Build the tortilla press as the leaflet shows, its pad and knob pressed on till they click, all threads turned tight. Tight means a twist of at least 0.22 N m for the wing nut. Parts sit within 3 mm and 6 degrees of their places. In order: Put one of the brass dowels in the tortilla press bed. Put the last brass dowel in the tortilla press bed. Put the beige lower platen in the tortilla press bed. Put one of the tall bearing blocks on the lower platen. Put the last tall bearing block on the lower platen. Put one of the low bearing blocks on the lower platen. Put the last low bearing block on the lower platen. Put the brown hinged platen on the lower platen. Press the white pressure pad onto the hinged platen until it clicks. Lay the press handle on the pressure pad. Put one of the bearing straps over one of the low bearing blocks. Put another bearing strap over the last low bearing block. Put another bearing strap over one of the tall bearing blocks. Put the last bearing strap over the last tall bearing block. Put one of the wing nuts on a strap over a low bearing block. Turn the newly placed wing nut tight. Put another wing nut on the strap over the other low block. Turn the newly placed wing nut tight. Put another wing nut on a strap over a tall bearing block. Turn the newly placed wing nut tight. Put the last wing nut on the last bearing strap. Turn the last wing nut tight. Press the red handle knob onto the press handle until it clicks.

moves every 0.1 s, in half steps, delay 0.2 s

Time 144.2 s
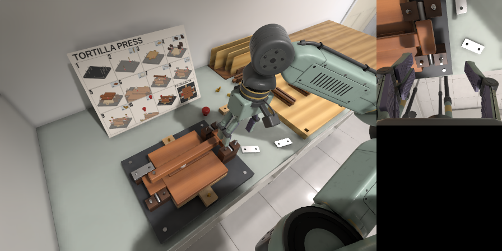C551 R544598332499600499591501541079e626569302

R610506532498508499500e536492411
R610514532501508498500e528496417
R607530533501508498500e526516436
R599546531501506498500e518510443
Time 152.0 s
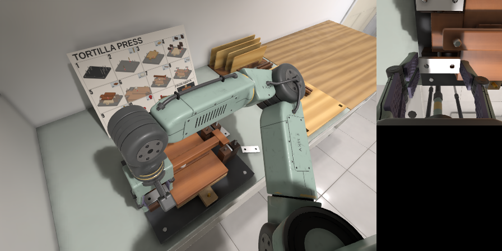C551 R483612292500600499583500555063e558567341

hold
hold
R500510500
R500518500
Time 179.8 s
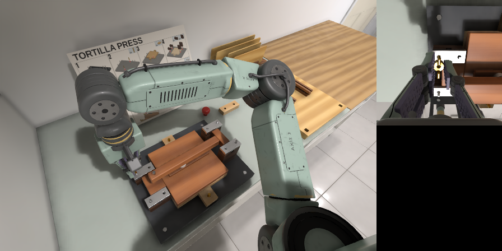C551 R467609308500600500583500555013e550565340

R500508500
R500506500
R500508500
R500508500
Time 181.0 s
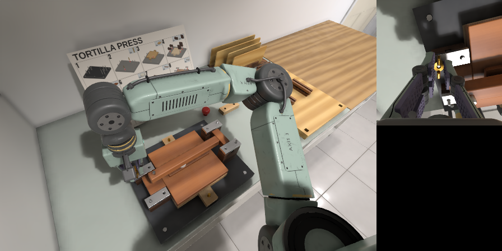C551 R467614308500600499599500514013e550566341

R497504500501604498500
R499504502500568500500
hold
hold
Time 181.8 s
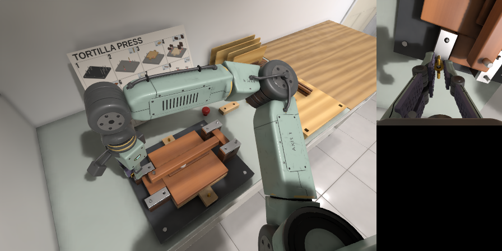C551 R467614308500600499578499438013e551564340

hold
hold
hold
R500490500
R500474500
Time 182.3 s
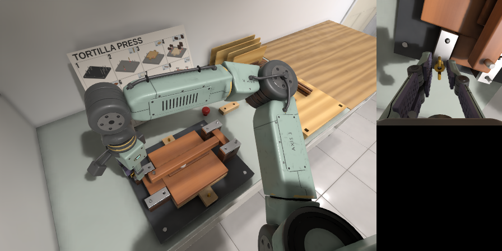C551 R467615308500600499578499437023e551564340

R500470500502480501500
R500478500503448500500
R504490483501434498477
R515498450498444499500
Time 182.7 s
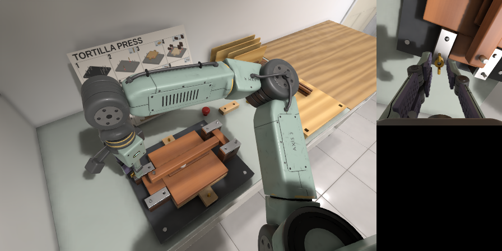C551 R467609308500600500588500453023e550565340

R518500445500464500500
R511500470
R502508494
R499518502
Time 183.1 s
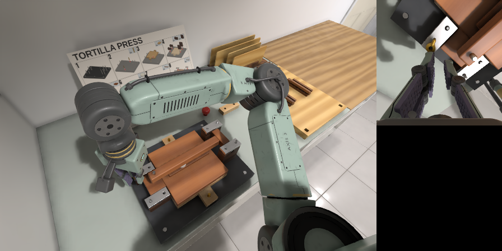C551 R470609299500600500598500480007e548567341

R493518499
R484508497
R471502507
R458500523
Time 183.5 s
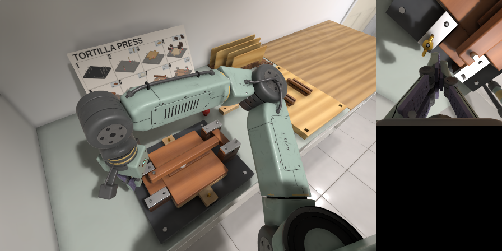C551 R469612299500600500598500479000e546568341

R459500539e481502498
R473500553e497504500
R498500557e518510507
R519500553e534512509
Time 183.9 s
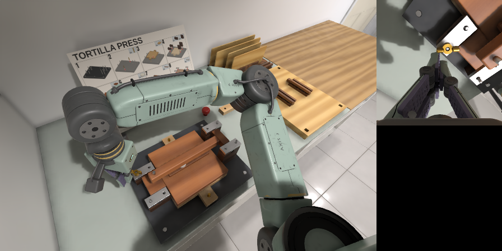C551 R461612305501600500598499479000e542569341

R537500543e547510509
R553500527e558508508
R554500510e553506504
R543502494e538502500
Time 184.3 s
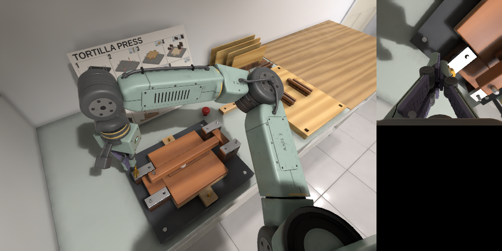C551 R466612315500600500598500479000e552571343

R524502470e514496498
R501500447e485488496
R486500432e467482494
R482498427e459478490
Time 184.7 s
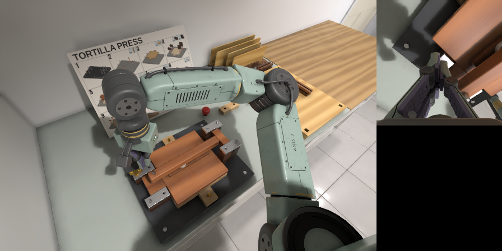C551 R474612312500600500598500479000e556570343

R480498442
R473500470
R462502500
R453502524
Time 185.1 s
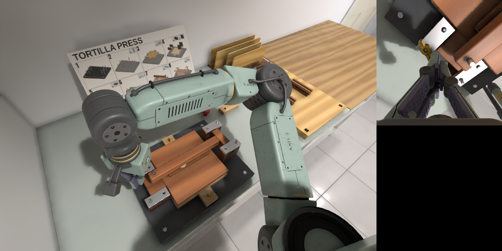C551 R470612299500600501598500479000e547567341

R457500540
R476502552
R496500559
R517500555
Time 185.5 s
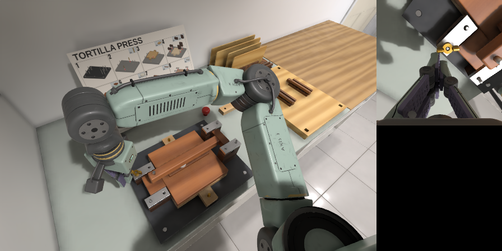C551 R461612305501600500598499479000e542569341

R536500544
R553500527e560502505
R555500508
R543500494
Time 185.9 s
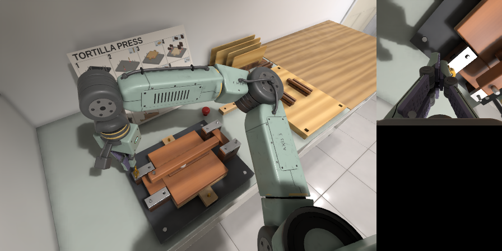C551 R466612315500600500598500479000e552571342

R524500473
R500500449
R487500433
R482500424
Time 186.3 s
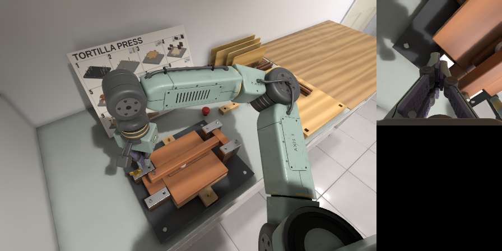C551 R474612313500600500598500479000e556570342

R480500442
R473500470
R463500501
R456500526
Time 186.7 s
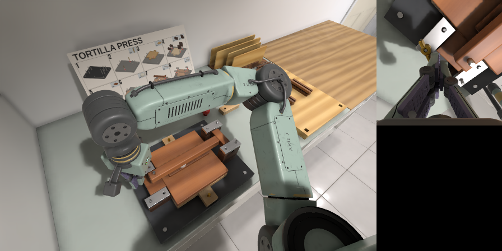C551 R470612299500600501598500479000e547567341

R461502530
R481504518
hold
R502498501
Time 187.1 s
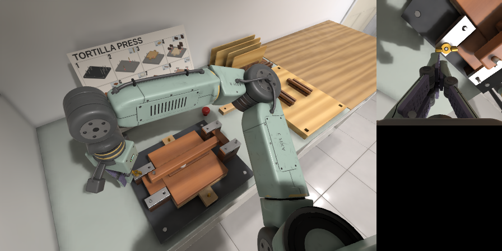C551 R462612303501600500598499479000e542568340

hold
R496500515e506496499
R491500537e507500501
R498500550
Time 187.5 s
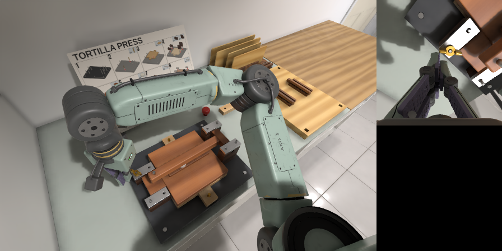C551 R462612303500600500598500479000e543568340

R517502552
R536500544
R553500527
R554500510
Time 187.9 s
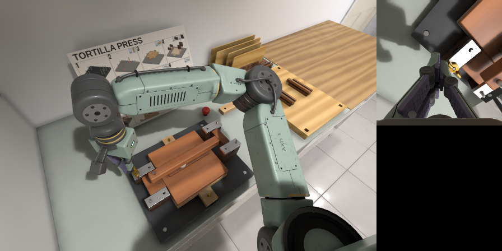C551 R463612314500600500598500479000e549570342

R542500493
R524500470
R503500448e488486496
R487500433e471478492
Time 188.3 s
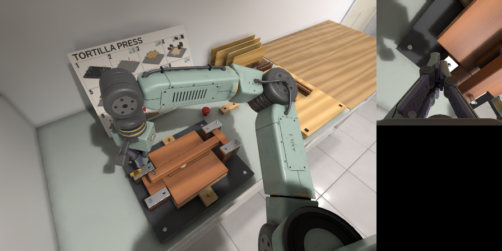C551 R473612315500600500598500479000e557571343

R482500427e461478491
R480500442e461484491
R471500472
R462500500
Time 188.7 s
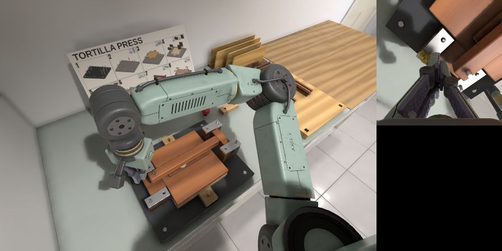C551 R471612301500600501598500479000e549566341

R453500524
R457500540
R473504553
R496502559
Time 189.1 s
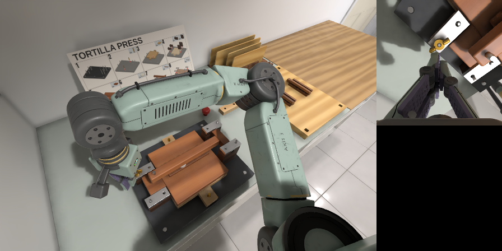C551 R463612302501600500598499479000e543567340

R519500556
R536500544e551506507
R553500527e560502505
R555500508e556502504
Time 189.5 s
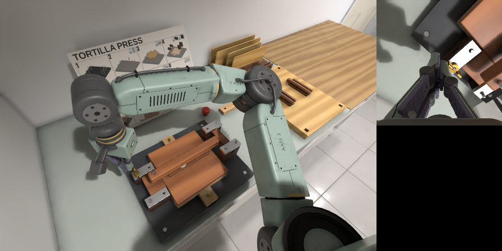C551 R464613315500600500598500479000e549570342

R542500493
R527494489
R511480493
R487478484498488499500
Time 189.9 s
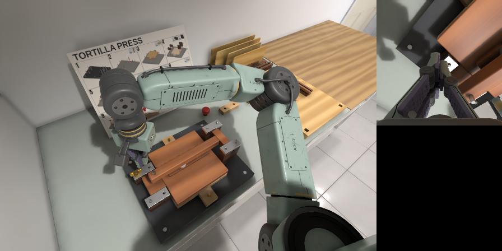C551 R473613315500600500598500479000e558570342

R458490463498468499500
R455500461500444500523
R474502479500420500500e457526506
R495500496500408500500e485520506
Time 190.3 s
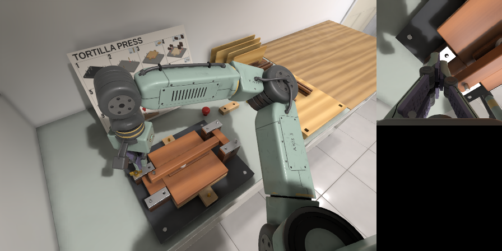C551 R468609310500600500600500496000e548570342

R500498500499402502500e497508503
R500500500500400500500e502502501
R500502500500402500500e503498500
R500500500500402500500e500500500
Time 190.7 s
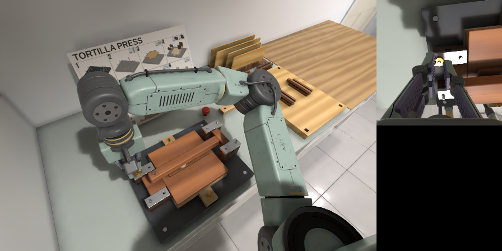C551 R467609308500600499579500561022e546573343

R500498500500404500500e500500500
R500500500500400500500e500500500
R500500500500400500500e502500501
R500500500500422500500
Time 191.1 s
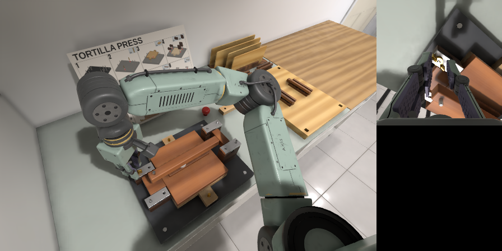C551 R467609308500600500517500599023e546573343

R500500500500462500500
hold
hold
R501512498500498500500
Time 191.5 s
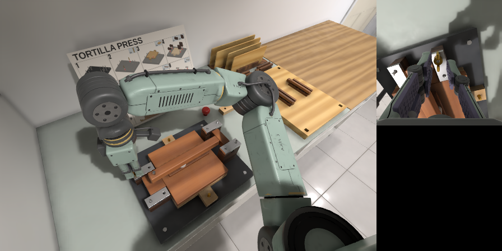C551 R467609308500600500472500596023e546574343

R501524498500494500500
R500526500e505512504
R500520500e506504502
R500512500
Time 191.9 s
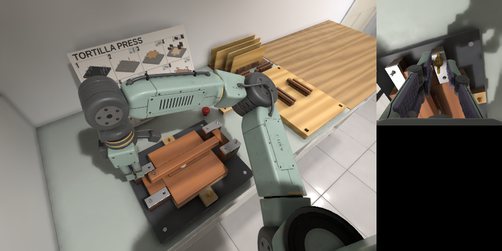C551 R467613308500600500470500595023e546576344

R500506500500500500477
hold
hold
hold
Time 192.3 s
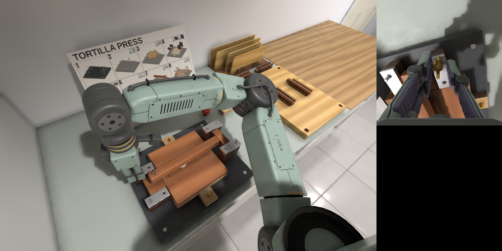C551 R467615308500600500470500595020e546577344

hold
hold
hold
hold
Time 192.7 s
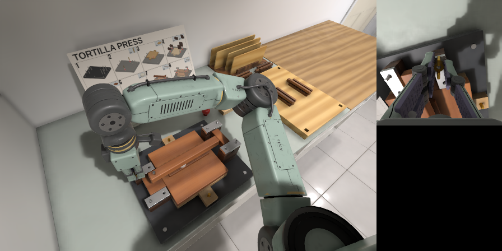C551 R467615308500600500470500595014e546577344

R499498502500506500500
R499498502500538500500
R499500502502572501500
R500500503502588501500e518460487
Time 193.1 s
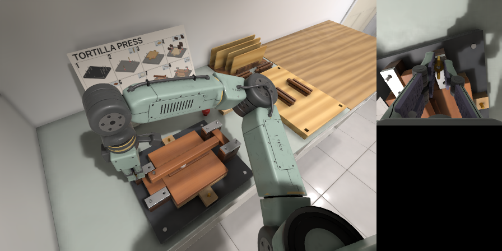C551 R467615308501600500475501597013e547576344

R502500501500590500500
R500500500500592500500
R500500500500590500500e508476491
R500498500500588500500e504488495
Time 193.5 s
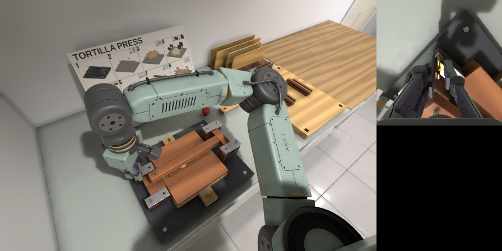C551 R467615308500600500538500592013e550568341

R500498500500590500500e500500500
R500498500500592500500e497500500
R500498500500590500500e497502500
R500498500500576500500e496506502
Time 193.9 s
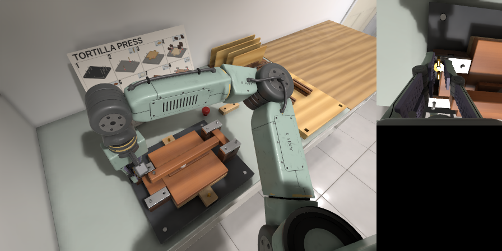C551 R467615308500600500587500549013e550567341

R500500500500558500500
R500500500500536500500
hold
hold
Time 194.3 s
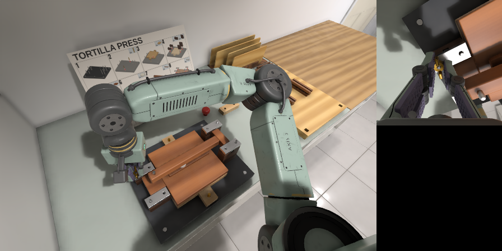C551 R467615308500600500600500501013e550567341

R499500502500504500511
hold
hold
hold
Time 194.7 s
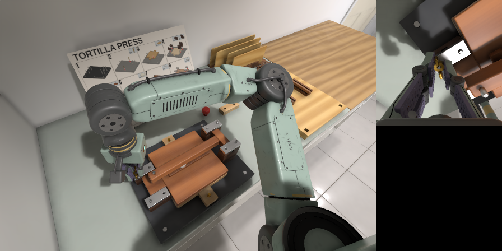C551 R467615308500600500600500499016e550567341

hold
hold
R501482498
R503464503500498500500
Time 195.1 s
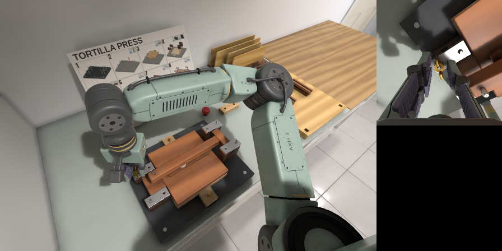C551 R467615308500600500600500498024e550567341

R520458523500492500500
R541462548500484500500
R559478570500476500500
R570492582500468500503
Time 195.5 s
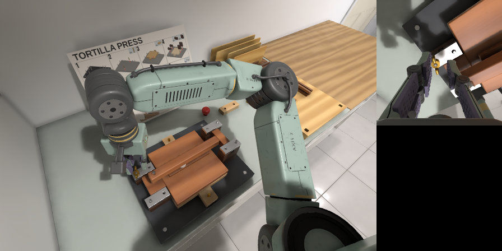C551 R471607313500600500600500504024e555566341

R575500589501462498500e581528501
R577500590501458498500e584508488
R575500586501456498500e582494478
R575500589501452498500e576502479
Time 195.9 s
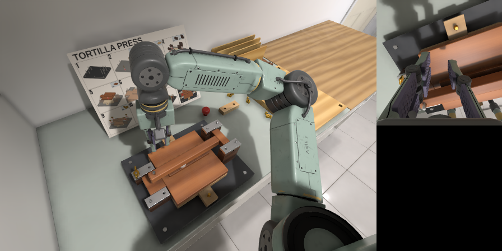C551 R487606332500600500595501531027e573572341

R575500589501450498500e567500477
R575502589500448500503e560498476
R577500590500446500500e554492474
R575500589501446498504e542506483
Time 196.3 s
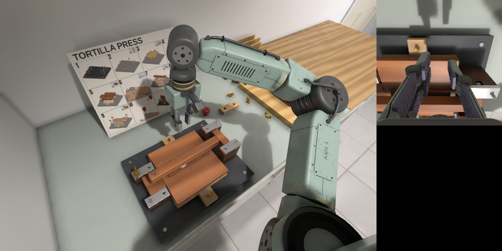C551 R503606351500600499578501563028e588572336

R574500590503444500500e535500482
R574502590501444498500e531502484
R577500590503446500500e519506492
R573502587500448500500e517498488
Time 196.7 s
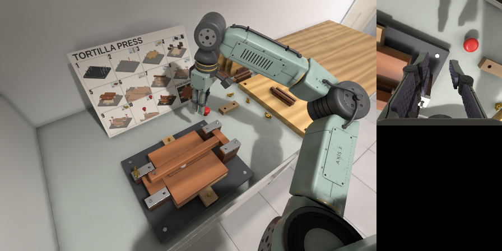C551 R520606371500600499546501589032e597572332

R573502587501450498500e508494493
R572500586503452500500e502506501
R574510590503454500500e497518507
R572524586503458500500e493520512
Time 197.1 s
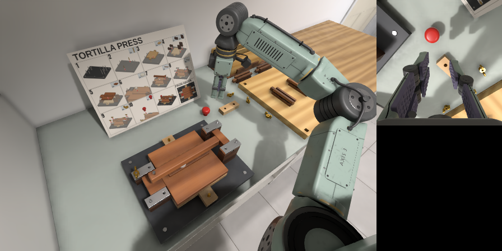C551 R536606390500600499510501599032e599573332

R564536577501462498500
R553544565501468498500
R537552550503476500500
R525552533503482500500
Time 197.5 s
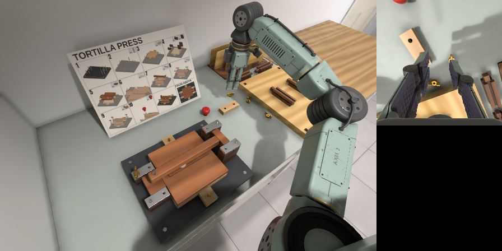C551 R551613407500600499483501598032e597579335

R512544517501488498500
R504530508501492498500
R497516503
hold
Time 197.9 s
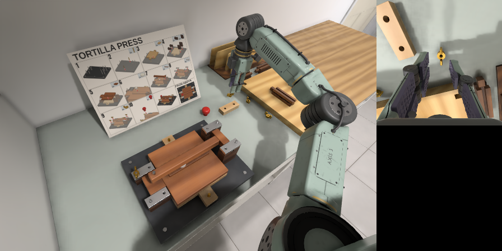C551 R554622412500600499473501596032e597584336

hold
R500500500
R500502500
R500512500e504500498
R500522500e507506498
